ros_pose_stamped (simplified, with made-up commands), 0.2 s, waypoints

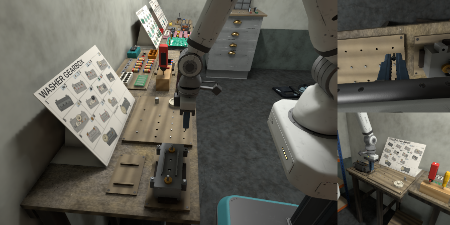R 462 4 74, 0 -1 -100, -8 100 -1, 8. Base. Camera 429 581 517, 13 -81 -57, -99 -17 1
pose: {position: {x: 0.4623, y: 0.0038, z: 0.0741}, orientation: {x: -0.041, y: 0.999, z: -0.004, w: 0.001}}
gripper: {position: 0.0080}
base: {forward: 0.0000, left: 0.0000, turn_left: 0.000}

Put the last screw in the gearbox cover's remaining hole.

pose: {position: {x: 0.4528, y: 0.0902, z: 0.0886}, orientation: {x: -0.041, y: 0.999, z: -0.002, w: 0.000}}
gripper: {position: 0.0055}
base: {forward: -0.0002, left: 0.0000, turn_left: 0.000}
